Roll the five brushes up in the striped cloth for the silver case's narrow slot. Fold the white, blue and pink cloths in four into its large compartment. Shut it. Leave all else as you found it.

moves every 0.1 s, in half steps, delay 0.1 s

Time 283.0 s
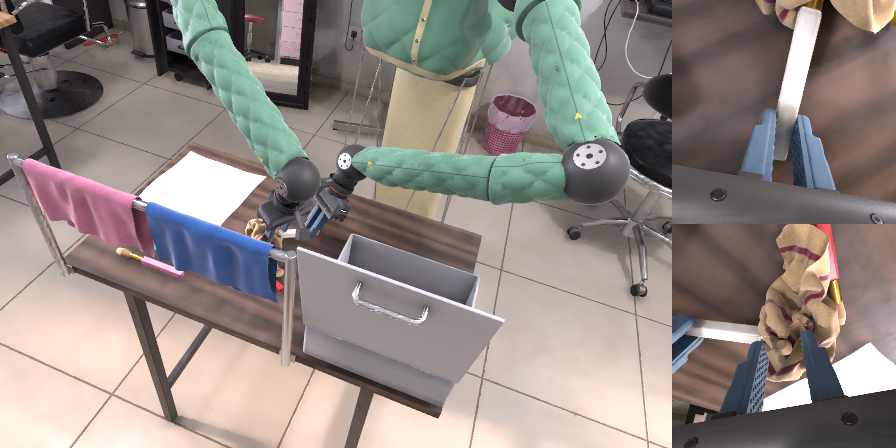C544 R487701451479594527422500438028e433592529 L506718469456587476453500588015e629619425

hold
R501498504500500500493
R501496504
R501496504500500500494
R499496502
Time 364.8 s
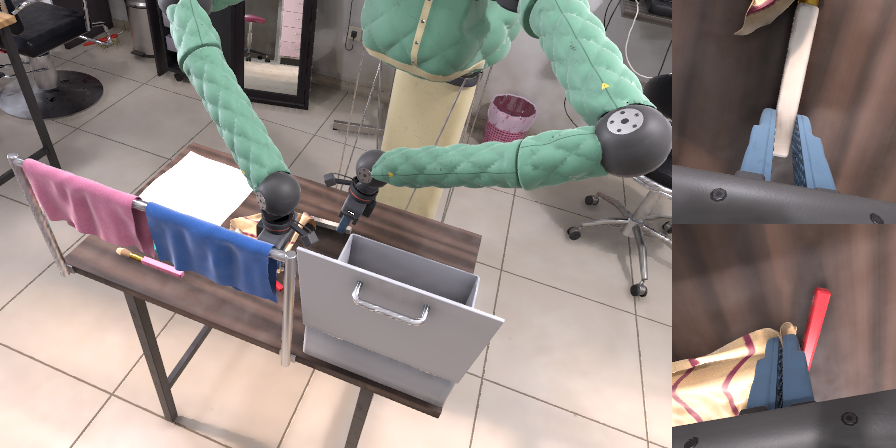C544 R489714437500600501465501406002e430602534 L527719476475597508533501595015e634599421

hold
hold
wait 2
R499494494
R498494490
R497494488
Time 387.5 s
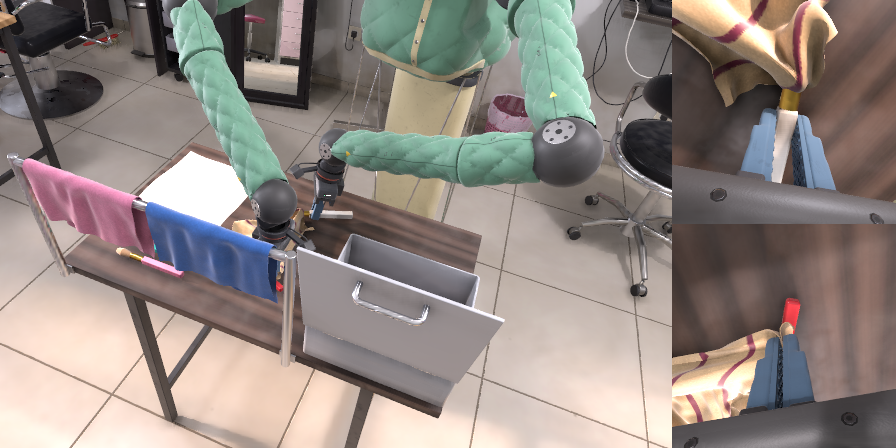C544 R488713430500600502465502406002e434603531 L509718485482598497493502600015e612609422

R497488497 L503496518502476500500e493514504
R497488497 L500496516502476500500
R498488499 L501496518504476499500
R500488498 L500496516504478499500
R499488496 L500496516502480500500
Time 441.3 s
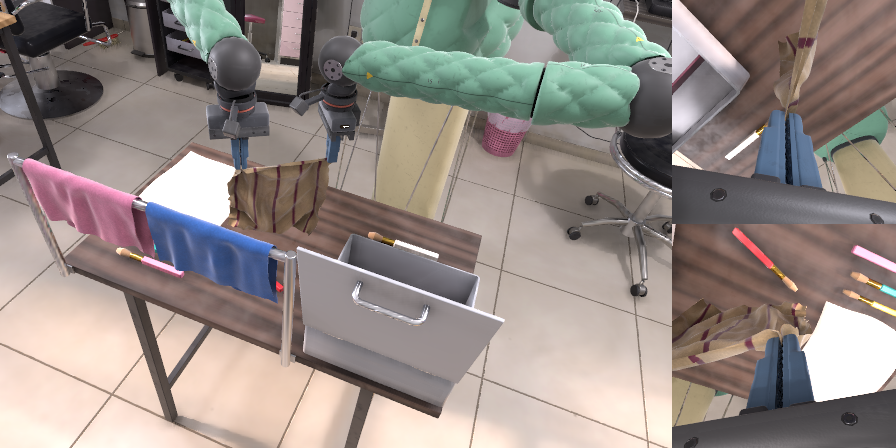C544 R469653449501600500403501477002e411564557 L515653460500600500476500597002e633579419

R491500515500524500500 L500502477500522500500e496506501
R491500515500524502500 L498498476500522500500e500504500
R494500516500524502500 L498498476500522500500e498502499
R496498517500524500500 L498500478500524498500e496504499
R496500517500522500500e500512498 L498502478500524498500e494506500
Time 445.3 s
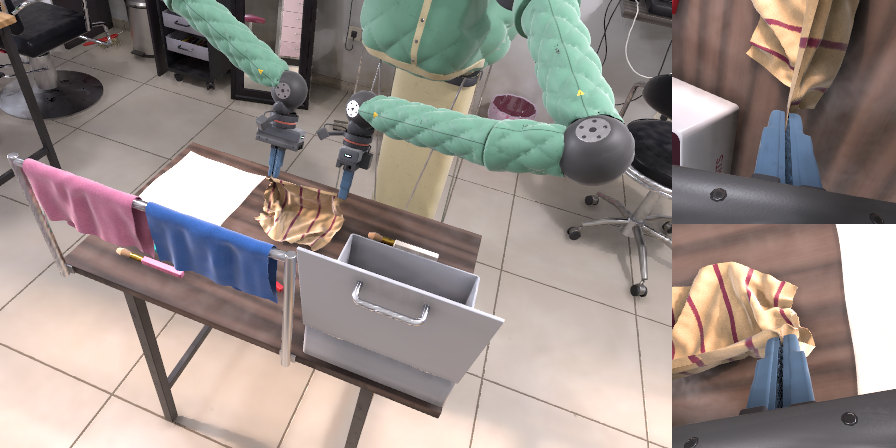C544 R481697497486592462406500535002e398591585 L526696480486591462532541585002e623608422

R517538543489500505500e501550520 L517538543490500502500
R514538540491500504500e501548520 L516536539490500502500
R514536538491500504500e503546518 L516534537490500502500
R513532536491500504500e503540518 L515532535491500504500
R512528532493500504500 L514528531493500504500
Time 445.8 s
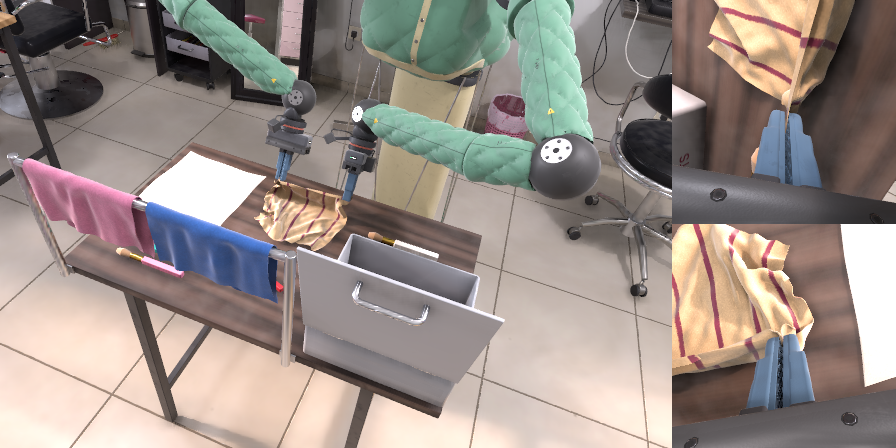C544 R485708508483587454406500535002e398604591 L530707491483587454531549582002e616620425

R512524530492500502500 L514524530492500502500
R514522530494500501500 L513522528494500501500
R511518526495502503500 L513520526494498501500
R510516522e503522505 L512518524
R510514522496500501500e502516508 L510514522496500501500
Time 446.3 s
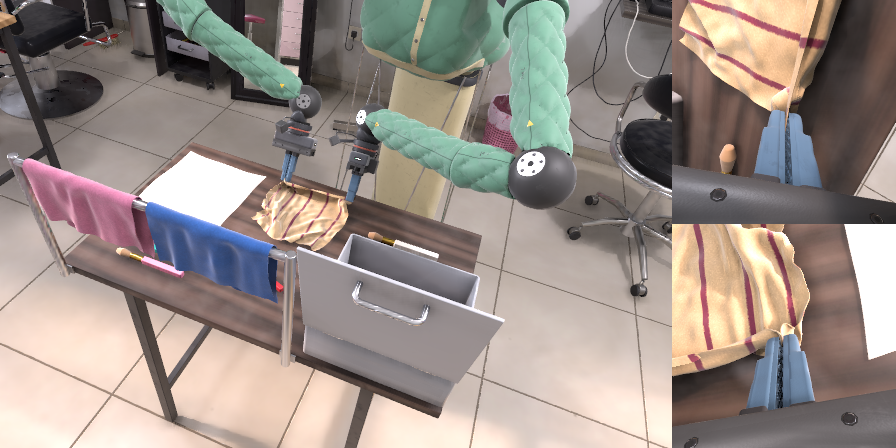C544 R488714515482584449406501535002e399614596 L532714498481584449530554579002e611629429

R509512520496500501500e502520516 L509510518496500501500
R507510519e504526524 L508508516
R506508515e503528526 L508508515498500500500
R505504511498500500500e502524524 L507506513498500500500
R504502507e502514514 L506502507
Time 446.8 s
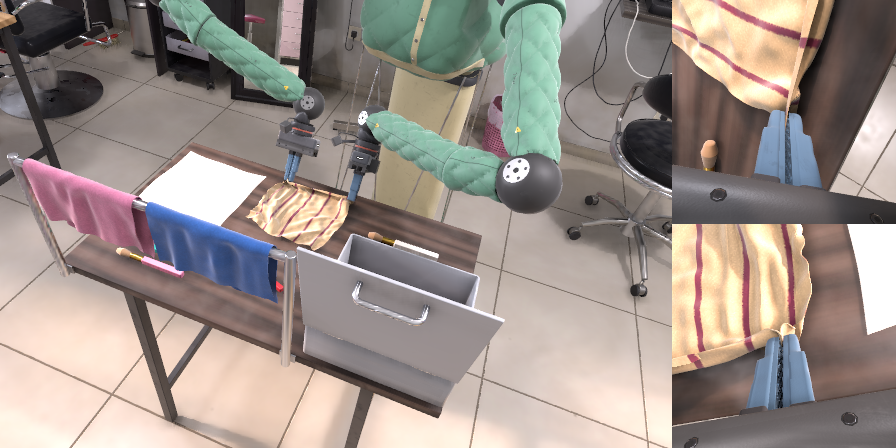C544 R490718520481582447406501535002e400620601 L534718503480582447529557577002e608634431

hold
hold
hold
L502498501500500500518
R500498502 L502498501
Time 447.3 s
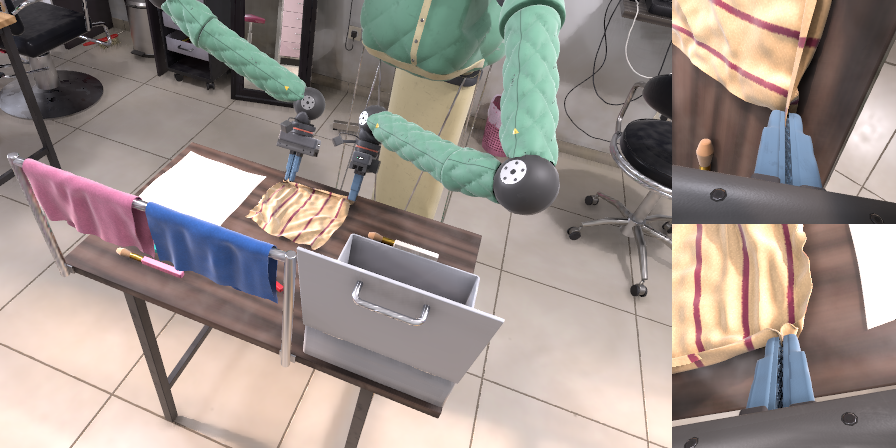C544 R490719521481582446406501535002e400622603 L535718504480582446529557577002e608635432

hold
hold
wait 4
L504498499
hold
hold
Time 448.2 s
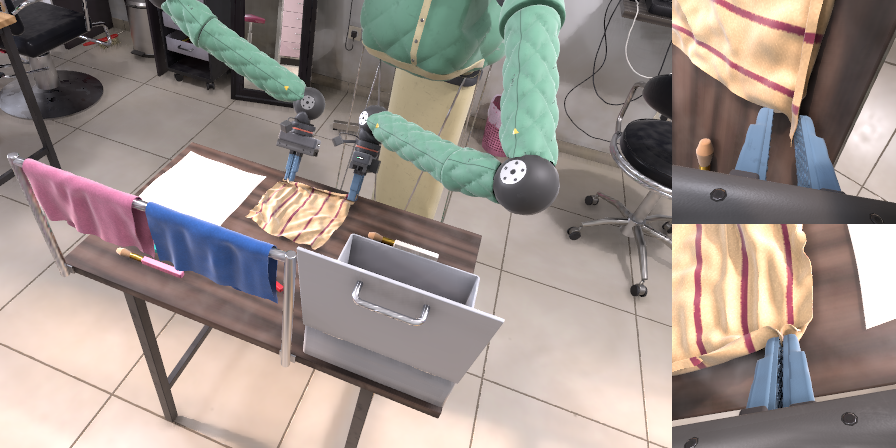C544 R490719521480582446406501535002e400622603 L535718504480582446529557577020e608635432

hold
L504482509e493492498
L508466516e493488496
L509458518502498501500e495488497
L506458515504494501500
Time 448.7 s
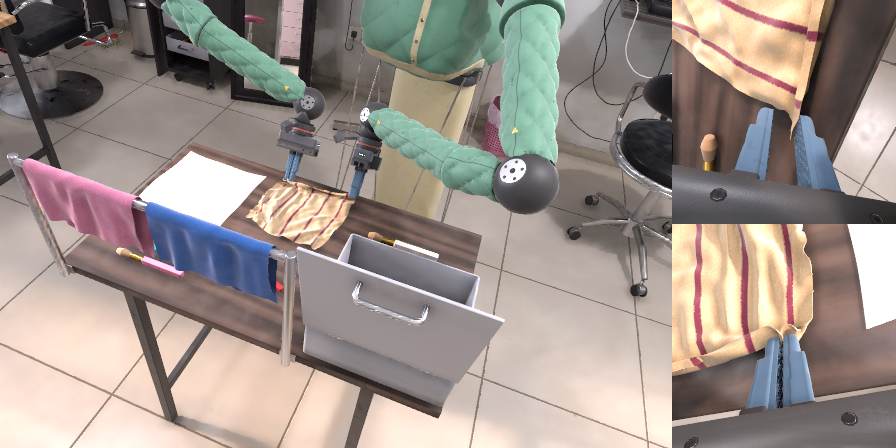C544 R490719521480582446406501535002e400622603 L535716505480582446529557577020e607634431

L499456504509488502500
L492456494516482504500
L481458484520478507500
L474460480522476507500
L467466477522474507500e529480491
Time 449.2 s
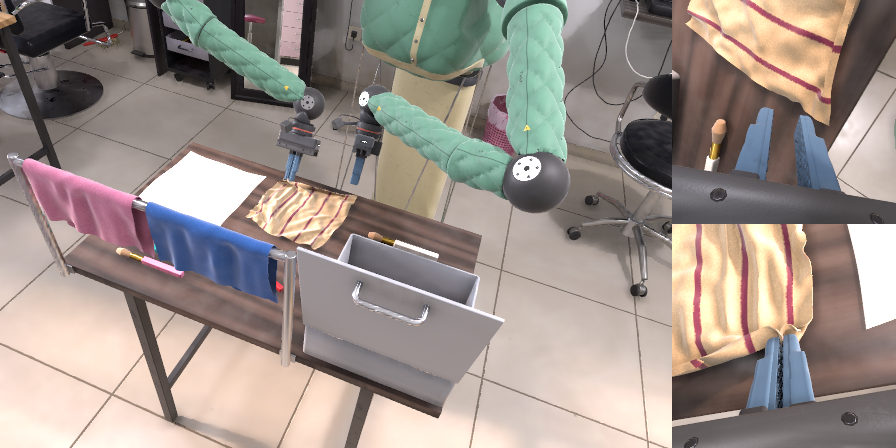C544 R490719521480582446406501535002e400622603 L534704505484587453517549586020e612632430

L465474476522472507500e525484492
L462484479520472507500
L464494482516470504500
L461496483514468505500
L457496486514468505500
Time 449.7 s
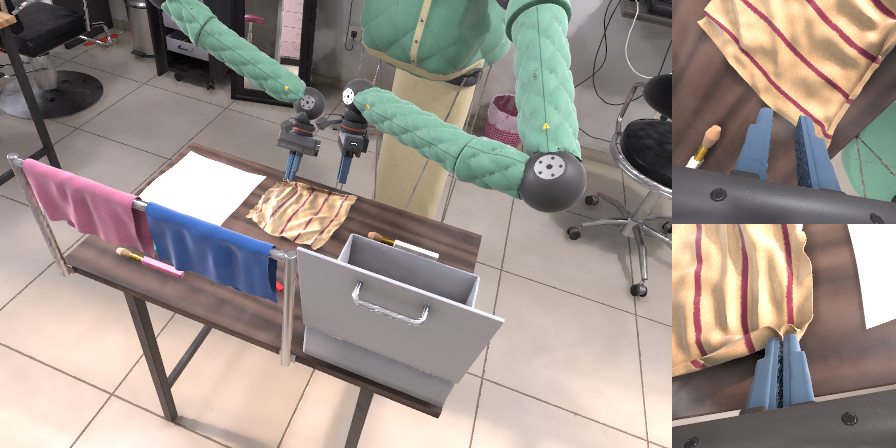C544 R490719521480582446406501535002e400622603 L524699499489594467491532594020e617630429

L454496489513468503500
L450496490513468503500
L449496493514468505500e476514510
L446496491514466505500
L444498492513468503500
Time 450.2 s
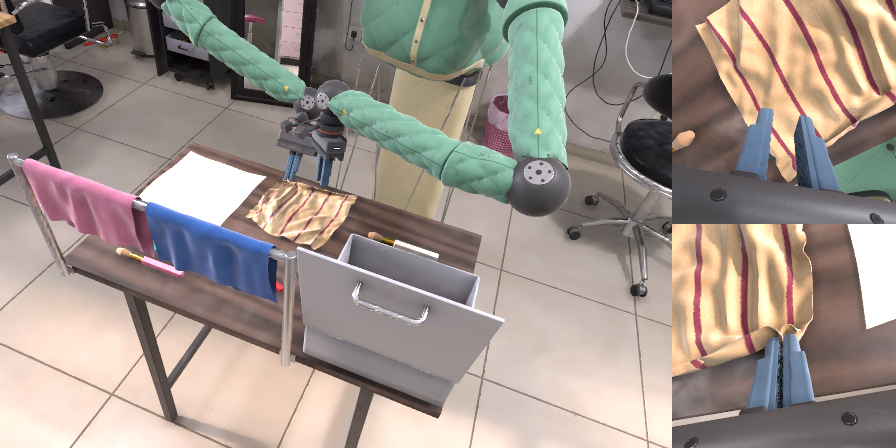C544 R490719521480582446406501535002e400622603 L511698496495597477462520590020e612635431

L444498492515468502500
L444496490514468505500
L443496488514466505500
L445500487511466503500
L447502487511466503500e467518515
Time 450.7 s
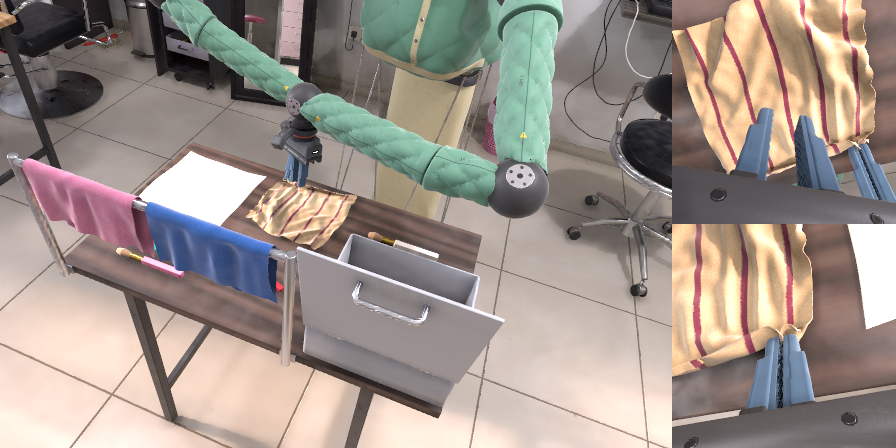C544 R490719521481582446406501535002e400622603 L496698493498599488436507577020e605641435

L449506486509468502500
L451510486506470500500
L455516487506472500500
L459518486504474501500
L466518488504476501500
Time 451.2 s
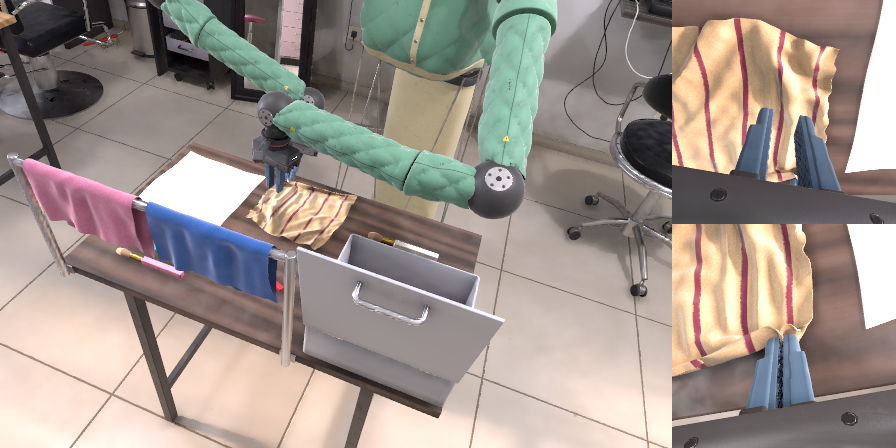C544 R490719521481582446406501535002e400622603 L482701489499600496417502555020e597646439

L470516489504478501500
L475514492502482500500
L480512493502486500500
L482510494502488500500
L489506497502492501500
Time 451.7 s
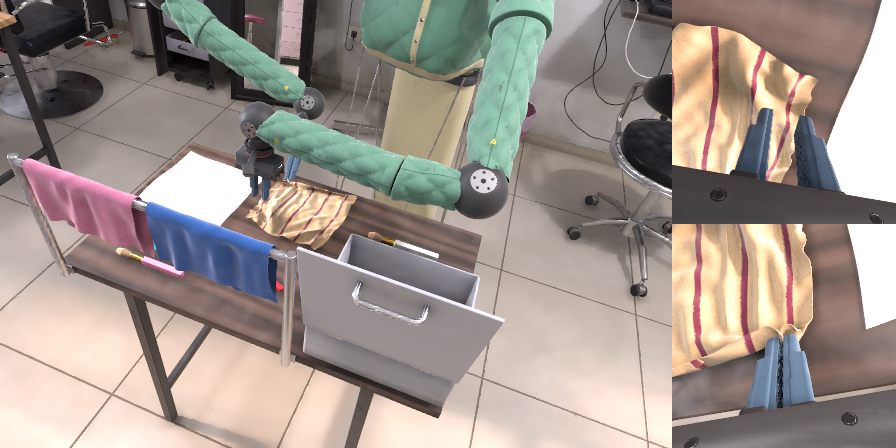C544 R490719521480582446406501535002e400622603 L474706486501600499408501540020e592650443

L495500497500496502500
L500498498
hold
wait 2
L502496501500500500510
hold
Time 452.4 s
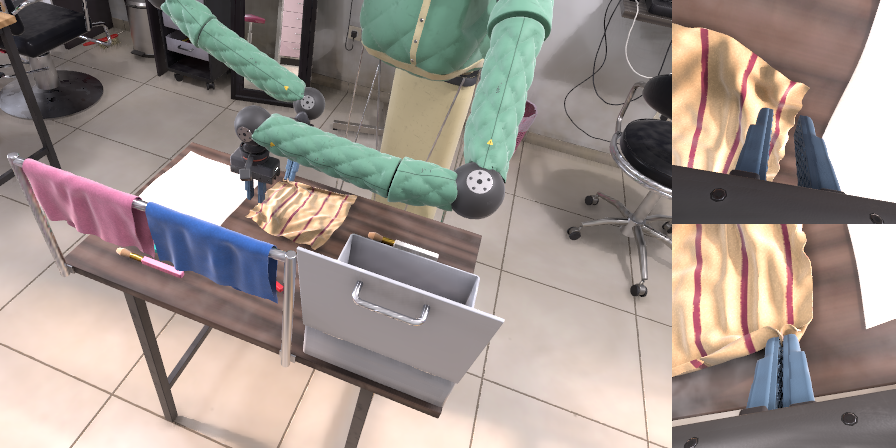C544 R490719521480582446406501535002e400622603 L471707485500600500406500535020e591651444

hold
hold
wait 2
Le490482492
Le485460481
Le481446474
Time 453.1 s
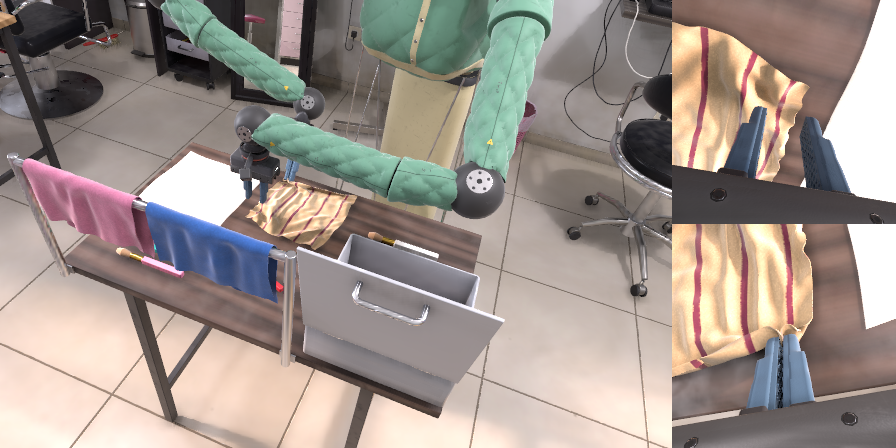C544 R490719521480582446406501535002e400622603 L471707486500600500406500535030e590650443

Le479444474
Le477440475
Le478442479
Le477442481
Le478448485
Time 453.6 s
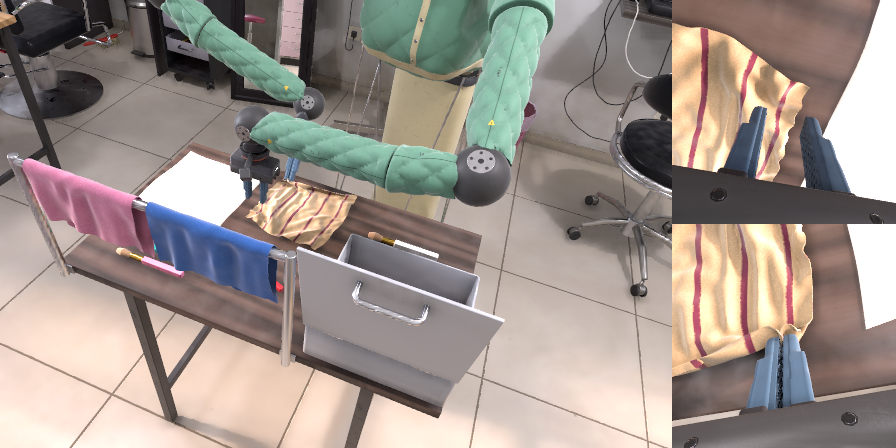C544 R490719521480582446406501535002e400622603 L471707485500600500406500535030e586634436

hold
hold
hold
hold
L502532493e494514508
